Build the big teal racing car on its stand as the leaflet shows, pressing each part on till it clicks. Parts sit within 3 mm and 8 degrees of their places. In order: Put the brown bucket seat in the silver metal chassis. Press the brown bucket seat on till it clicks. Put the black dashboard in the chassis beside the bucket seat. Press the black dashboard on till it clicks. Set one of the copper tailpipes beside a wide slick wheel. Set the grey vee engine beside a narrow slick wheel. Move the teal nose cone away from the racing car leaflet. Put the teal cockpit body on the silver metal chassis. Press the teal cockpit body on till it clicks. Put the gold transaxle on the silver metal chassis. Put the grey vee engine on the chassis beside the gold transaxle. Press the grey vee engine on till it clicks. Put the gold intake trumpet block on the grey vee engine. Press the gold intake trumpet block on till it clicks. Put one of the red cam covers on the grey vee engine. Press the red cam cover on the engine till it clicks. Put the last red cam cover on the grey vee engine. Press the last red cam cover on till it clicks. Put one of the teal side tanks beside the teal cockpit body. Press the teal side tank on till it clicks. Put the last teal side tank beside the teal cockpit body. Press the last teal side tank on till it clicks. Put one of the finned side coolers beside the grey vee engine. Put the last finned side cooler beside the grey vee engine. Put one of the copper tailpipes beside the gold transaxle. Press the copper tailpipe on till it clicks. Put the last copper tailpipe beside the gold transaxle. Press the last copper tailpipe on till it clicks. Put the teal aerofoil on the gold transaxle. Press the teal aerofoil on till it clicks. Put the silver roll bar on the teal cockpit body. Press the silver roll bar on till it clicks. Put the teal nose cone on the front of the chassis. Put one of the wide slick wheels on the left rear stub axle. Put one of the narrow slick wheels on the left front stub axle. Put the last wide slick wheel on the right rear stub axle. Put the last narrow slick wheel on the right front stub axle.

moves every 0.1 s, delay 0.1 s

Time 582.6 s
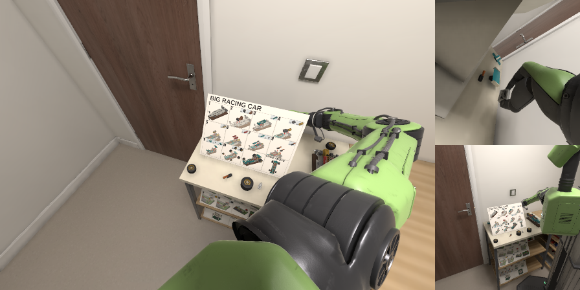C552 R583645395491588547411472537015t515526624i515566625m507545563r489543556e598569307 E462552

R500476498e500478500
R499476498e500477500
R499480498e500479499
R499487498e500485498
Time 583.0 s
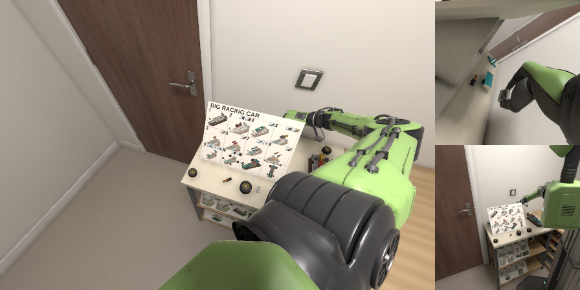C552 R584646395492588547411472537015t515526624i515566625m507545563r489543556e598570307 E462552

hold
hold
R500500501
hold
